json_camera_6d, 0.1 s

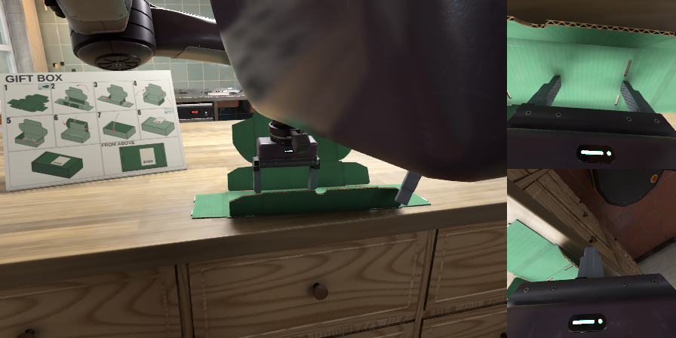R 263 49 573, -30 92 27, -39 14 -91, 0. L 64 54 673, 1 91 40, -100 4 -8, 99. Base. Camera 268, -2 -95 -30
{"right": {"position": [0.263, 0.049, 0.573], "rotation": [0.869, 0.379, -0.319, -0.393, 0.136, -0.909], "gripper": 0.000}, "left": {"position": [0.064, 0.054, 0.673], "rotation": [0.092, 0.402, -0.911, -0.996, 0.043, -0.081], "gripper": 0.099}, "base": [0.000, 0.000, 0.000]}

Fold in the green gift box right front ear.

{"right": {"position": [0.275, 0.059, 0.597], "rotation": [0.804, 0.382, -0.456, -0.518, 0.073, -0.852], "gripper": 0.000}, "left": {"position": [0.065, 0.070, 0.675], "rotation": [0.088, 0.394, -0.915, -0.996, 0.045, -0.076], "gripper": 0.099}, "base": [0.000, 0.000, 0.000]}
